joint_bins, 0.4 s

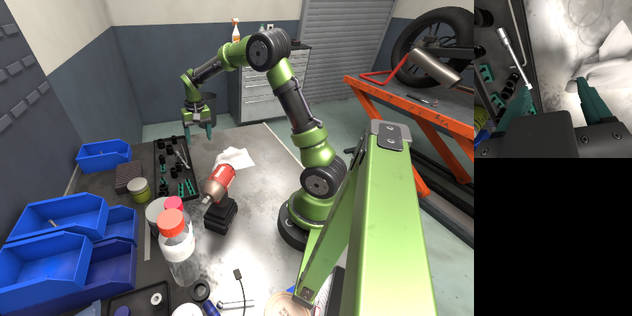R joints 11 31 -4 88 -17 71 5, 456 -113 1024, 1 0 -100, -64 -77 0, 69. Camera 19 423 1459, 36 -70 -62, -89 -45 0

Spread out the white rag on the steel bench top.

133 78 119 192 133 112 139 244
